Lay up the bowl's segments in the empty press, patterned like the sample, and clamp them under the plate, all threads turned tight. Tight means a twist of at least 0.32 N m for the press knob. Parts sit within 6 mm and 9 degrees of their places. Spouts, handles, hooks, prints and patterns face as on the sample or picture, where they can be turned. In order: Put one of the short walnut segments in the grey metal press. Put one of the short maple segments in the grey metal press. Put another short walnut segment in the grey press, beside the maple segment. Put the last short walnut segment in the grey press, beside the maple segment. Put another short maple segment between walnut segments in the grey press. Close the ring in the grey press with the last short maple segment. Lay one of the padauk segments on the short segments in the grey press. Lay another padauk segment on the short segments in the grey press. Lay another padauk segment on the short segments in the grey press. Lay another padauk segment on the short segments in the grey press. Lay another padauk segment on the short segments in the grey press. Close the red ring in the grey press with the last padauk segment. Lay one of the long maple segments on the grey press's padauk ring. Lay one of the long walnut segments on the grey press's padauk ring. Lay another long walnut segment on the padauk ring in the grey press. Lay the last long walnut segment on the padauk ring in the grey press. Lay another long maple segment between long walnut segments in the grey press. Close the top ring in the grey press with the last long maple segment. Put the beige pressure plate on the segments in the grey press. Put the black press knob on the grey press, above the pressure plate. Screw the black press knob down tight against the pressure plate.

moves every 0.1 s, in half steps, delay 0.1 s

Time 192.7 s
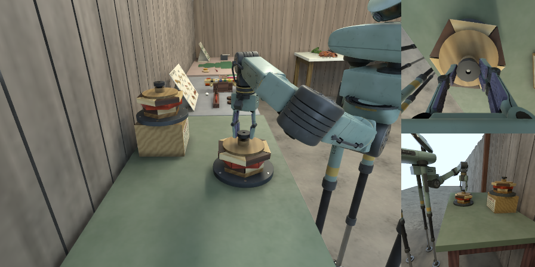C524 R533591452500600500422500563046e546548364

R498500500502608500500e486528502
R500500500500608502500e498504500
R500500500500608502500e500502500
R500500500500608500500e502498498
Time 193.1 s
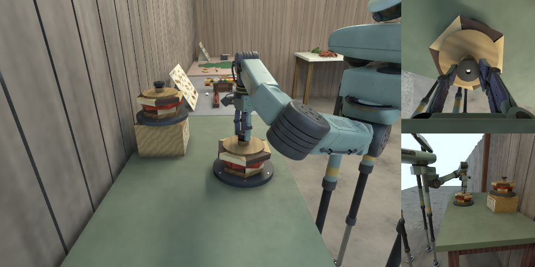C524 R533591452500600500492500600046e544551364

R500500500500608500500e500500500
R500500500500608500500e500500500
R500500500500610500500e502498500
R500500500500606500500e498504500
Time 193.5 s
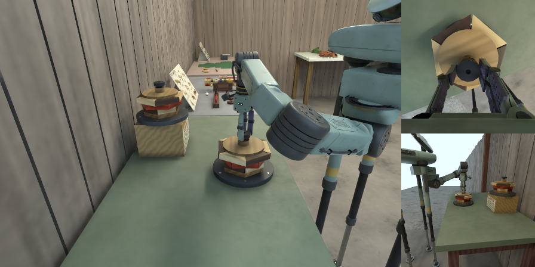C524 R533591452500600500568500574046e544551364

R500500500500606500500e500500500
R500500500500608500500e500500500
R500500500500608500500e500500500
R500500500500610500500e502498498
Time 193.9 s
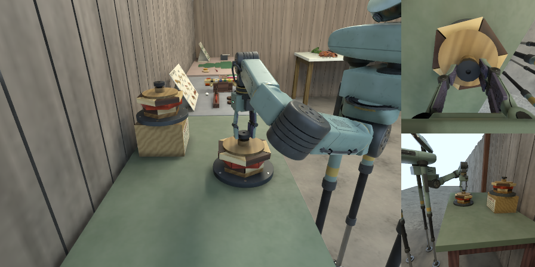C524 R533591452500600500600500502046e544551364

R500500500500608500500e498504500
R500500500500608500500e500500500
R500500500500608500500e500500500
R500500500500608500500e500500500
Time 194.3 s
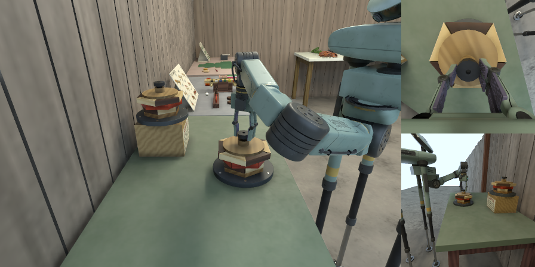C524 R533592452500600500571500429046e544551364

R500500500500610500500e500500498
R500500500500608500500e498504500
R500500500500608500500e502500496
R500500500500606500500e500502498
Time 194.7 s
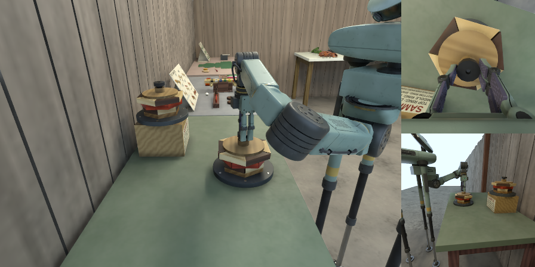C524 R533592452500600500496500400046e544552365

R500500500500608500500e500500498
R498500500500608500500e496510498
R498500500500608500500e496508500
R498500500500600500500
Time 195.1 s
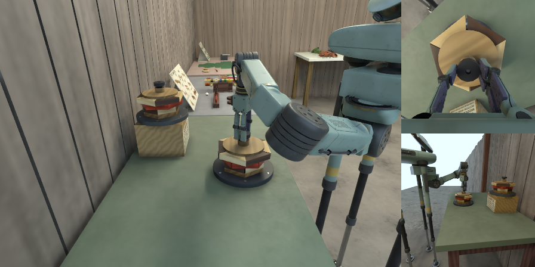C524 R533592452500600500425500434046e543553365

R498500500500564500500e492518501
R498500500502522500500
hold
hold
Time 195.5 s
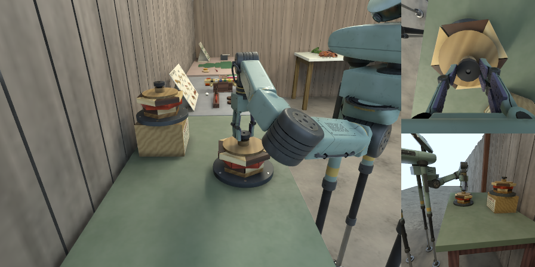C524 R533592452500600500405500468046e542555365

R498500500500498500511
hold
hold
hold
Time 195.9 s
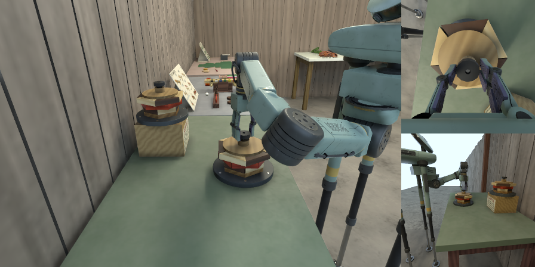C524 R533592452500600500406500467056e542555365

R502500500500492500500
R500500500500456500500
R500500500500414500500
R500500500500396500500
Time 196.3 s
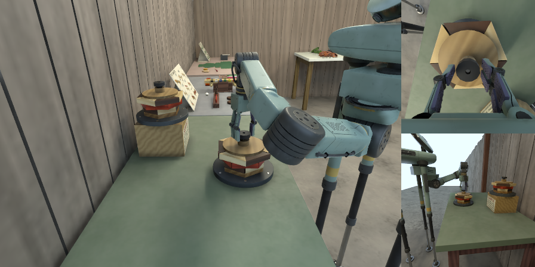C524 R533592452500600500416500446057e544551364

R500500500500394500500
R500500500502390500500e519468494
R500500500502392500500e512484497
R500500500500390500500e504494500
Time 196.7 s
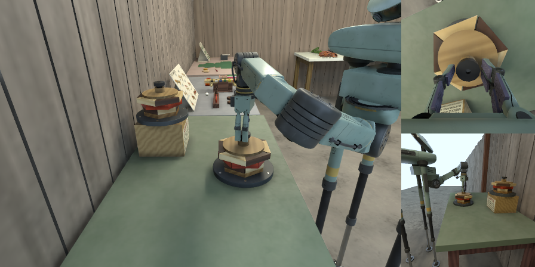C524 R533592452500600500481500402057e549543363

R500500500500394500500e500502500
R500498500500394500500e498502500
R500500500500390500500e498502500
R500500500500390500500e498504500
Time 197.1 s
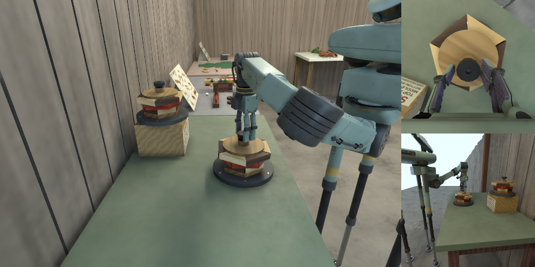C524 R533592452500600500558500418057e548543364

R500500500500390500500e504494500
R500500500500390500500e502498498
R500500500500392500500e496508498
R500500500500390500500e500502498
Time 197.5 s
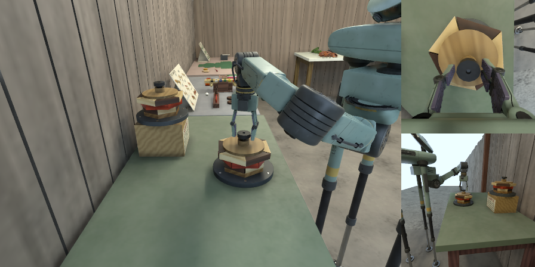C524 R533592452500600500599500487057e548544364

R500500500500392500500e500500498
R500500500500394500500e504494498
R500500500502392500500e502500498
R500500500500390500500e496508498
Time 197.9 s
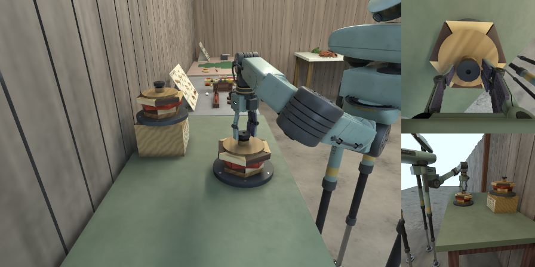C524 R533592452500600500578500563057e549543363

R500500500500392500500e500500500
R500500500500394500500e502496500
R502500500500392500500e500500500
R500500500500390498500e498502500
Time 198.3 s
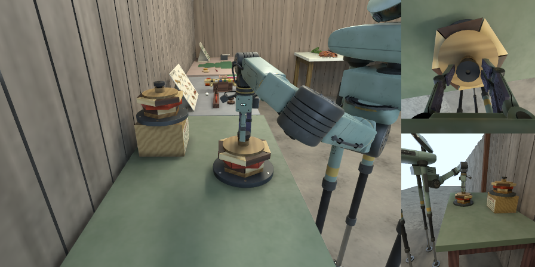C524 R533592452500600500507500600057e549543363

R500500500500392498500e500500500
R500500500500390500500e500500500
R500500500500392500500e504494500
R500500500500392500500e512480499
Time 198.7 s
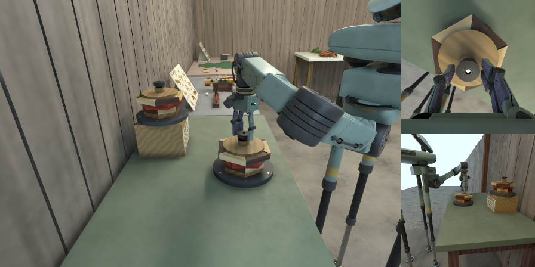C524 R533592452500600500432500574057e549543363

R500500500500400500500e508488499
R500500500500440500500
R500500500500478500500
hold
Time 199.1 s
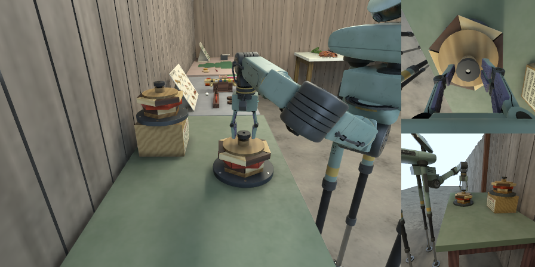C524 R533592452500600500403500524057e550540363

R500500500
R500500500500502500477
hold
R500500500500500500500
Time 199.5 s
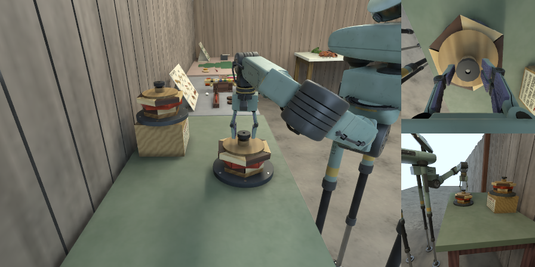C524 R533592452500600500403500524052e550540363

hold
hold
hold
R498500500500508500500
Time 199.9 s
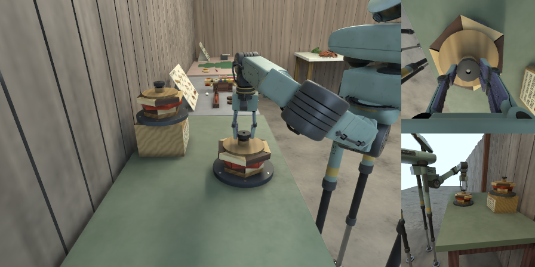C524 R533592452500600500403500524046e550540363

R498500500500546500500e482530500
R498500500500586500500
R498500500500604500500
R498500500500608500500
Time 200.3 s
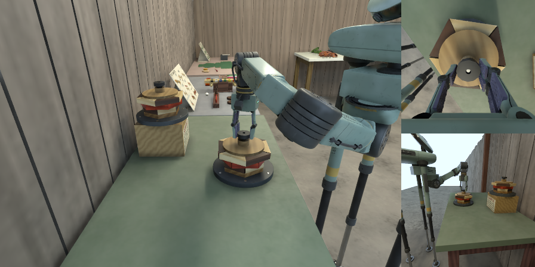C524 R533592452500600500422500562046e546548364

R498500500500610500500e486526504
R498500500500610500500e498504500
R498500500500610500500e498506498
R498500500500608500500e500500498
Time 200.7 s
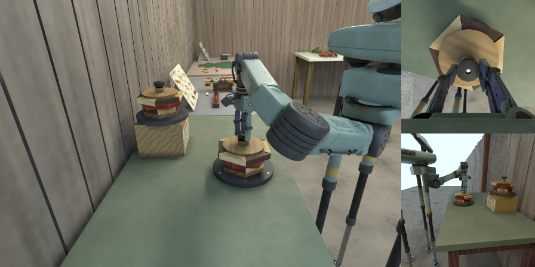C524 R533592451500600500491500600046e544552364

R500500500500610500500e498502500
R500500500500610500500e500500498
R500500500500606500500e504496498
R500500500500608500500e500502500
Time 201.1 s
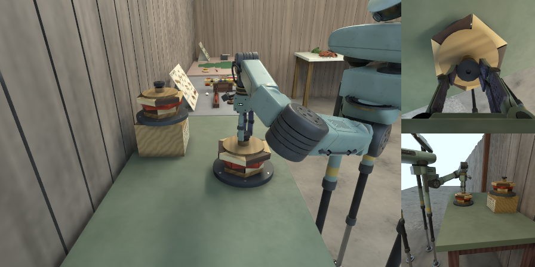C524 R533592452500600500567500575046e544551364

R500500500500610500500e502500496
R500500500502612500500e500502498
R500500500500608500500e500500500
R500500500500610500500e502498498
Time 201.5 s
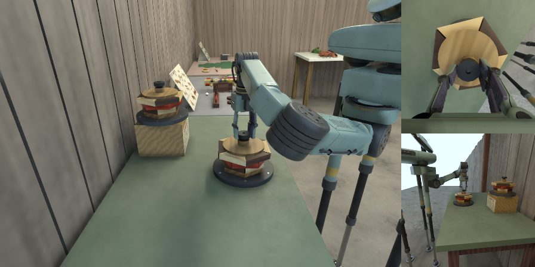C524 R533592452500600500600500502046e544552365

R500500500500608500500e498506500
R500500500500608500500e500500498
R500500500500610500500e500502498
R500500500500610500500e502500496
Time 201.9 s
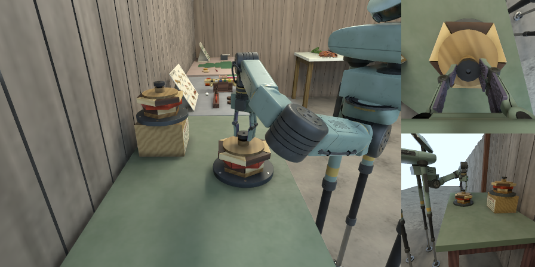C524 R533592452500600500570500429046e544552365

R500500500500610500500e502498498
R500500500500608500500e500502498
R500500498500608500500e502500498
R500500498500610500500e500502498
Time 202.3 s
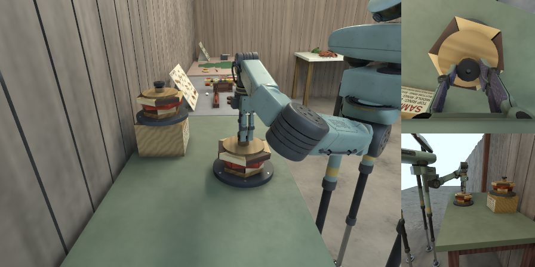C524 R533592452500600500496500400046e544552365

R500500498500608500500e500500498
R500500498500608500500e502498498
R500500498500608500500e500504498
R498500498500600500500
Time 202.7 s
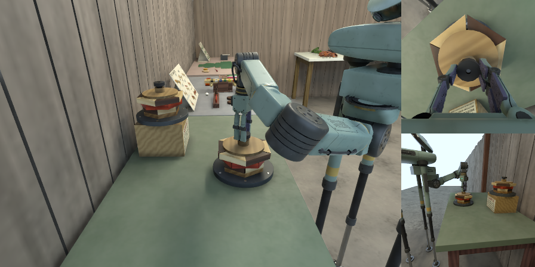C524 R533592452500600500424500435046e544552365

R498500498500562500500
hold
hold
hold
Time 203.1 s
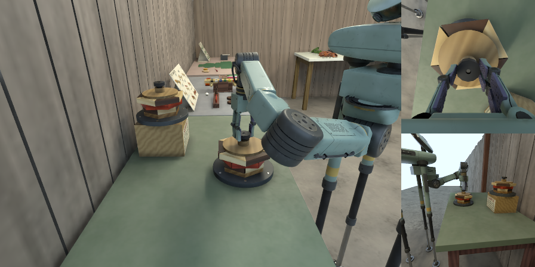C524 R533592452500600500405500468046e542556365

R498500500500500500511
hold
hold
hold
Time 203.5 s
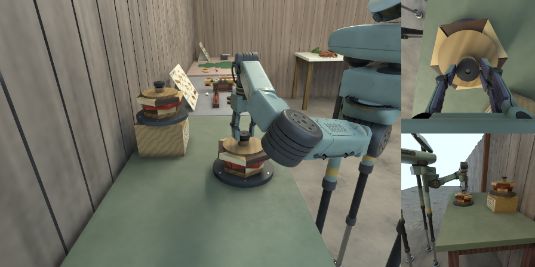C524 R533592452500600500405500468057e542556365

hold
hold
R500500500500476500500
R500500500500432500500
R500500500500402500500e529446489
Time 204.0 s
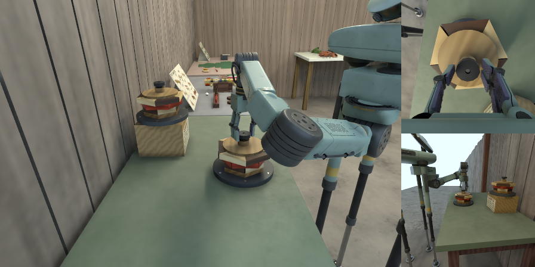C524 R533592452500600500411500455057e543553365

R502500498500392500500
R500500500502394500500
R500500500502392500500e514478496
R500500500500392500500e496508498
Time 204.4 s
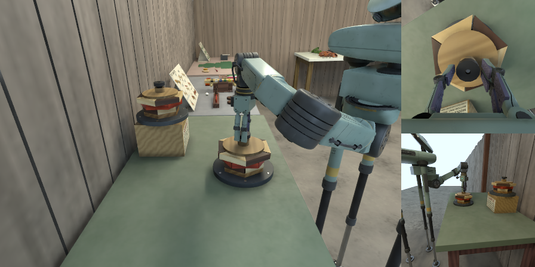C524 R533592452500600500470500405057e549543363

R500500500500392500500e500502500
R500500500500394500500e502498500
R500498500500392500500e500498500
R500500500500392500500e500500500
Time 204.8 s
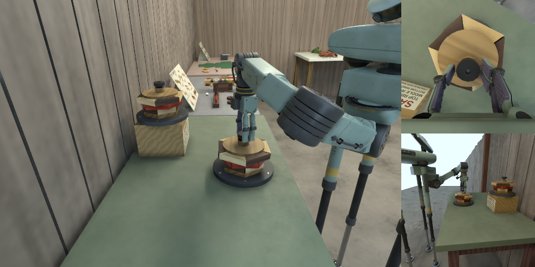C524 R533592452500600500550500413057e549543363

R500502500500394500500e498506498
R500500500500392500500e498504498
R500500500500390500500e502496500
R500500500500390500500e500500500
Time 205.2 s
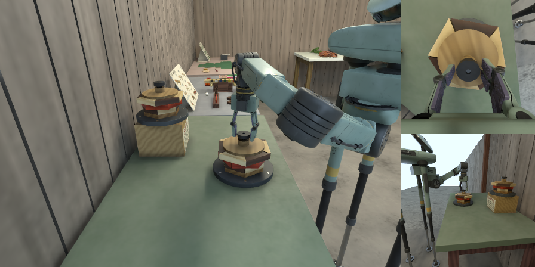C524 R533592452500600500597500476057e549543364

R500500500500394500500e504496498
R500500500502392500500e502498498
R500500500500392500500e496508498
R500500500500392500500e500500500
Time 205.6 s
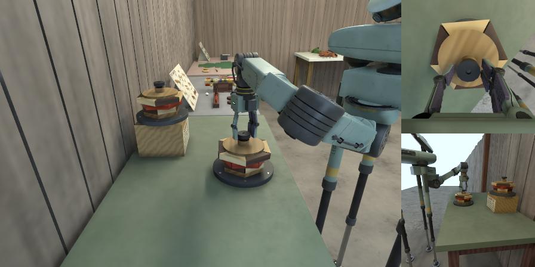C524 R533592452500600500584500555057e548543363

R500500500500394500500e502498500
R500498500500392500500e502496500
R500500500500392500500e500500500
R500500500500390500500e496506498
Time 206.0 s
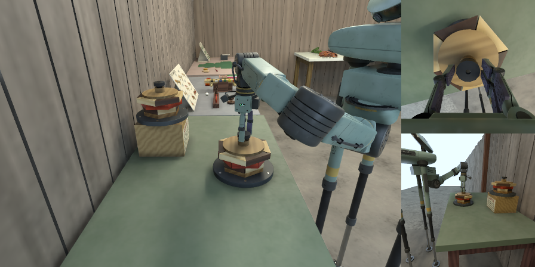C524 R533592452500600500518500598057e549543363

R500500500500394500500e498504498
R500500500500392500500e504494500
R500500500500392500500e502498500
R500500500502390500500e506490499
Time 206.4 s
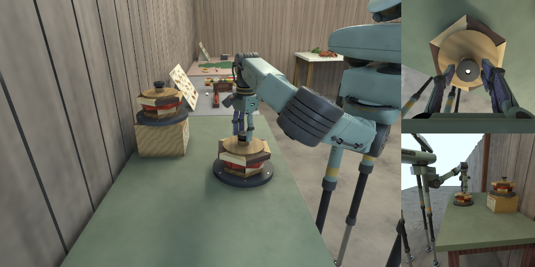C524 R533592452500600500441500581057e549543363

R500500500502390500500e512482499
R500500500500416498500e504494500
R500500500500460498500
R500500500500490500500
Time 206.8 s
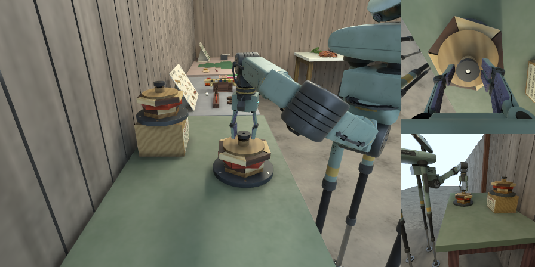C524 R533592452500600500404500526057e550541363

hold
hold
R500502500500500500478
hold
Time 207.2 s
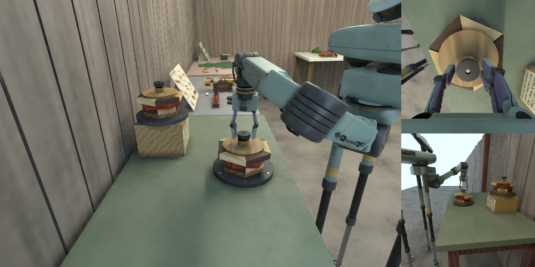C524 R533592452500600500403500525057e550541363

R500500500
hold
hold
hold
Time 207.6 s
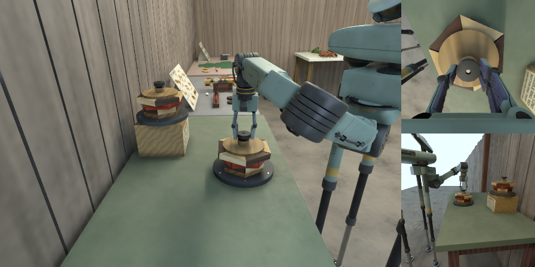C524 R533592452500600500403500525046e550541363

hold
hold
R498500500500524500500e488518501
R498500500500568500500
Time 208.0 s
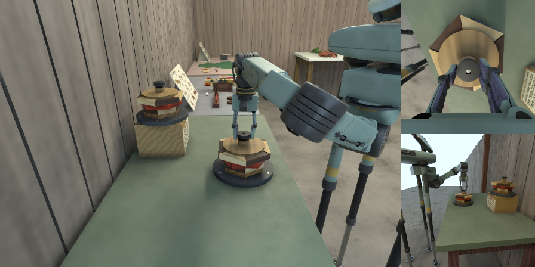C524 R533592452500600500404500527046e549543363

R498500500500598500500
R498500500500608500500
R498500500500608500500e484528504
R498500500500612500500e494510503
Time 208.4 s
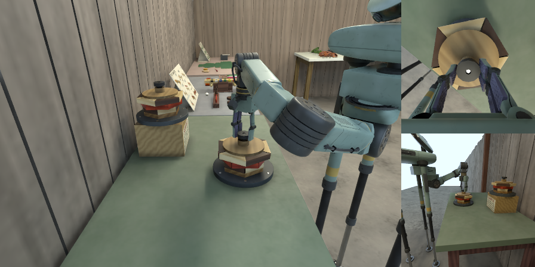C524 R533592451500600500445500583046e544551364

R498500500500610500500e498504500
R500500500500608500500e502496500
R500500500500610500500e498504500
R500500500500610500500e500500500
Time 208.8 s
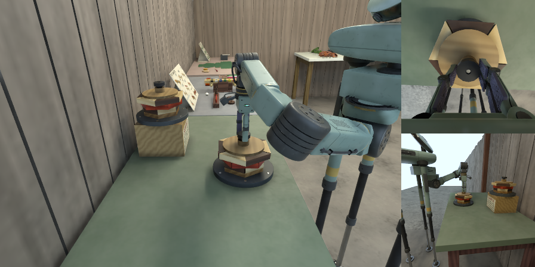C524 R533592451500600500523500597046e544551364

R500500500500608500500e500498500
R500500500500610500500e500500500
R500500500500608500500e502498498
R500500500500608500500e498504500
